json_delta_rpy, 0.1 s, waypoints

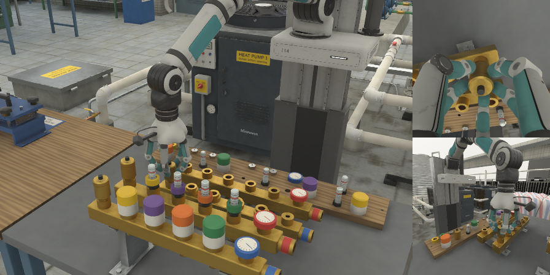R 729 -167 132, 0 0 -100, -93 -37 0, 35, tips 0 -26 147, 23 -4 145, 11 22 145, -11 23 146, -27 -8 147. Base. Camera 1520 390 712, -78 -43 -45, -49 87 0

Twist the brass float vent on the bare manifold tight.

{"arm": {"position": {"x": -0.5, "y": 1.0, "z": 4.8}, "rotation": {"roll": 0.1, "pitch": 0.0, "yaw": 0.0}, "grip": 0.30, "thumb": {"thumb_x": 0.0, "thumb_y": -4.5, "thumb_z": 0.3}, "index": {"index_x": 7.0, "index_y": -6.0, "index_z": 1.0}, "middle": {"middle_x": 9.0, "middle_y": 6.0, "middle_z": 1.0}, "ring": {"ring_x": -6.6, "ring_y": 3.7, "ring_z": 0.4}, "little": {"little_x": -3.0, "little_y": -2.0, "little_z": -1.0}}, "base": {"forward": -0.4, "left": 0.6, "turn_left": 0.0}}
